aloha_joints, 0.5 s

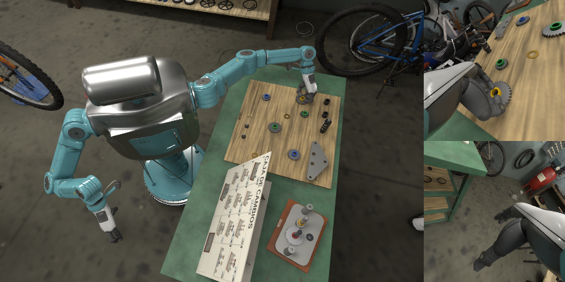R joints 31 42 -23 144 31 -107 48, 425 -226 17, -10 0 -100, 100 0 -10, 96, tips 15 -12 123, 21 106 124, 4 106 125. L joints 127 136 -94 56 107 -82 -64, 72 732 15, 3 -15 -99, -97 -25 1, 8, tips 18 -30 106, 18 -62 108, 7 -44 71. Torso joints 170. Base. Camera 741 138 1026, -49 8 -87, 26 96 -6
[2.218, 2.365, -1.644, 0.984, 1.876, -1.437, -1.111, 0.08, 0.018, -0.030, 0.106, 0.018, -0.062, 0.108, 0.007, -0.044, 0.071, 0.542, 0.729, -0.393, 2.509, 0.539, -1.864, 0.829, 1.00, 0.015, -0.012, 0.123, 0.021, 0.106, 0.124, 0.004, 0.106, 0.125, 0.170, 0.000, 0.000, 0.000]

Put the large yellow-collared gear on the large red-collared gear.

[2.173, 2.365, -1.589, 1.011, 1.887, -1.464, -1.076, 0.00, 0.020, -0.048, 0.097, 0.022, -0.043, 0.097, 0.007, -0.044, 0.065, 0.542, 0.729, -0.392, 2.509, 0.539, -1.863, 0.829, 1.00, 0.015, -0.012, 0.123, 0.021, 0.106, 0.124, 0.004, 0.106, 0.125, 0.170, 0.000, 0.000, 0.000]
